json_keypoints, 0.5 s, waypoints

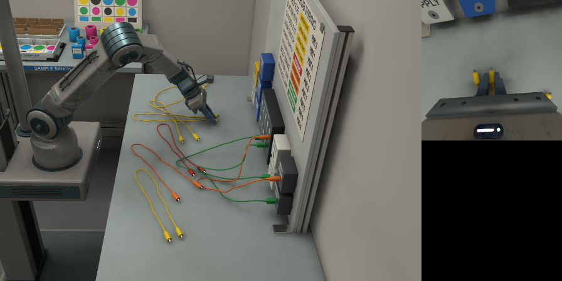R 591 179 22, 58 -5 -81, -7 -100 1, 12. Base. Camera 495 -1257 968, 5 81 -59, 100 -3 4
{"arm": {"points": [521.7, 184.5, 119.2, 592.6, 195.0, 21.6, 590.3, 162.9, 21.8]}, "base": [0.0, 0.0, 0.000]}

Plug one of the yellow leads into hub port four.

{"arm": {"points": [528.2, 155.0, 200.3, 598.4, 160.7, 102.6, 597.2, 140.7, 102.6]}, "base": [-0.1, 0.0, 0.000]}
